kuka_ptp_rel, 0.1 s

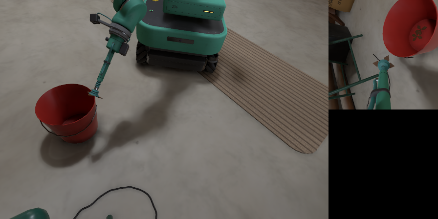R joints 23 27 43 81 5 -25 -107, 744 -282 245, 71 -28 -65, -70 -15 -70, 0. Torso joints 5. Camera 1112 -60 685, -62 3 -78, -9 99 10

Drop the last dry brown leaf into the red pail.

PTP_REL {A1 1.60, A2 2.14, A3 -0.59, A4 -2.07, A5 -0.20, A6 0.57, A7 0.26}
